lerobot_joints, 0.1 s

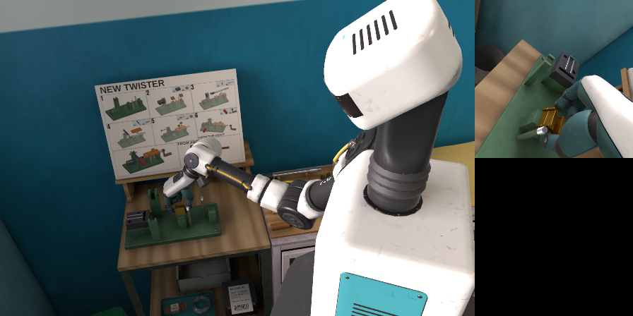R joints 27 22 79 41 -75 -34, 559 -339 75, 1 0 -100, 87 49 0, 13, tips 15 27 124, 15 66 125, 7 45 63, -10 43 56, -22 42 51. Torso joints 462. Base. Camera 9 400 911, 34 -73 -59, -93 -37 -7
{"j1.pos": 27.0, "j2.pos": 22.5, "j3.pos": 78.8, "j4.pos": 40.9, "j5.pos": -75.1, "j6.pos": -33.6, "grip.pos": 13, "thumb_x.pos": 15.3, "thumb_y.pos": 27.2, "thumb_z.pos": 124.1, "index_x.pos": 15.5, "index_y.pos": 65.5, "index_z.pos": 125.3, "middle_x.pos": 6.7, "middle_y.pos": 44.8, "middle_z.pos": 62.6, "ring_x.pos": -9.9, "ring_y.pos": 42.5, "ring_z.pos": 55.8, "little_x.pos": -21.9, "little_y.pos": 41.8, "little_z.pos": 51.0, "t1.pos": 461.5, "forward.pos": 0.0, "left.pos": 0.0, "turn_left.pos": 0.0}

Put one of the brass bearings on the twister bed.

{"j1.pos": 27.2, "j2.pos": 22.4, "j3.pos": 78.7, "j4.pos": 40.8, "j5.pos": -75.3, "j6.pos": -33.6, "grip.pos": 0, "thumb_x.pos": 16.3, "thumb_y.pos": 43.5, "thumb_z.pos": 119.4, "index_x.pos": 18.0, "index_y.pos": 48.1, "index_z.pos": 119.9, "middle_x.pos": 6.7, "middle_y.pos": 44.8, "middle_z.pos": 62.6, "ring_x.pos": -10.1, "ring_y.pos": 42.4, "ring_z.pos": 55.9, "little_x.pos": -21.5, "little_y.pos": 41.8, "little_z.pos": 51.0, "t1.pos": 461.5, "forward.pos": 0.2, "left.pos": 0.0, "turn_left.pos": 0.0}
